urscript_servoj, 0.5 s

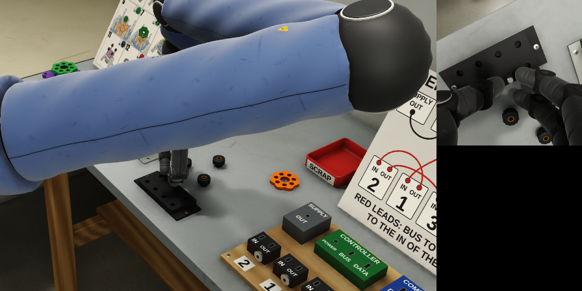R joints 117 47 -114 135 -69 10 122, 557 -189 43, 2 10 -99, 58 81 9, 10, tips 0 -17 176, 15 16 178, -15 14 178. Torso joints 546. Camera -159 -977 832, 60 57 -56, 71 -70 5
servoj([2.0418, 0.8234, -1.9835, 2.3526, -1.2115, 0.1687, 2.1249])
rq_move(238)
set_thumb([0.000, -0.017, 0.176])
set_index([0.015, 0.016, 0.178])
set_middle([-0.015, 0.014, 0.178])
set_torso([0.546])

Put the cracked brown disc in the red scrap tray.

servoj([2.0696, 0.8221, -1.9842, 2.3546, -1.2121, 0.1949, 2.1302])
rq_move(235)
set_index([0.015, 0.016, 0.179])
set_middle([-0.015, 0.016, 0.178])
set_torso([0.547])
